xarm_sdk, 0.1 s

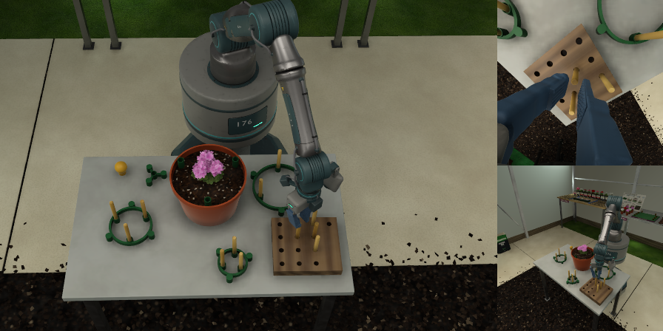R 625 -40 136, 0 0 -100, -25 97 0, 19. Base. Camera 1368 -579 1657, -52 25 -82, 41 91 2
arm.set_servo_cartesian([625.3, -40.4, 135.6, -179.8, -0.3, -165.4])
arm.set_gripper_position(182)
base.move(0.0, 0.0, 0.0)

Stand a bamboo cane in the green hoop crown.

arm.set_servo_cartesian([625.1, -40.9, 113.0, -180.3, 0.1, -164.9])
base.move(-0.1, -0.2, 0.0)
